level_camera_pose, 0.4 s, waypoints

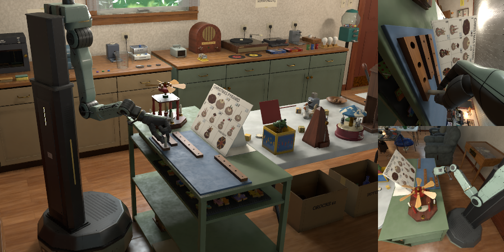R -116 907 2015, 44 70 -56, 85 -13 51, 1, tips 19 41 148, 22 69 150, 8 52 89, -13 48 79. Base. Camera 1772, 0 38 92, 100 -1 0
R471727754544570444585487551001t500500500i500500500m500500500r500500500 B500500500

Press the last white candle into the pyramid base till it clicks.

R471722754544570444585487551000t504527489i505474488m500500493r500500494
